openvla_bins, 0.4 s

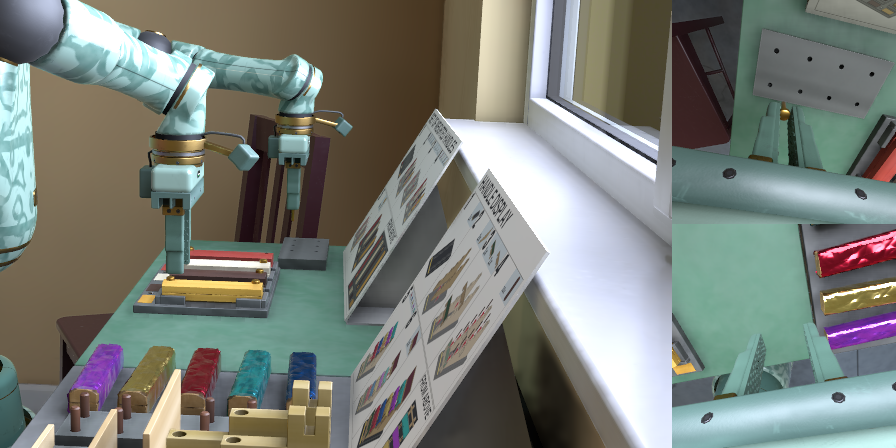R -194 43 1375, -3 98 21, -2 21 -98, 39. L -75 -39 1955, -3 98 21, -3 21 -98, 10. Camera 460, 4 -98 -21

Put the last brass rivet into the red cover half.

128 128 128 128 128 128 90 116 136 61 128 128 128 0
